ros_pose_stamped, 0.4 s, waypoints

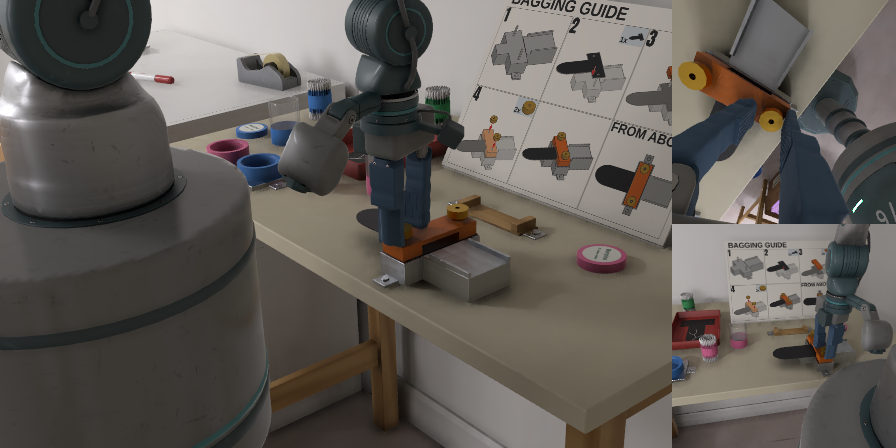R 369 -76 64, 0 1 -100, -99 -12 0, 35. Camera -360 -749 514, 63 67 -40, 71 -70 -6
pose: {position: {x: 0.3692, y: -0.0763, z: 0.0643}, orientation: {x: -0.750, y: 0.662, z: 0.002, w: 0.003}}
gripper: {position: 0.0351}

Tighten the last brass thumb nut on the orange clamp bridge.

pose: {position: {x: 0.3764, y: -0.0862, z: 0.0628}, orientation: {x: -0.956, y: 0.295, z: 0.003, w: 0.000}}
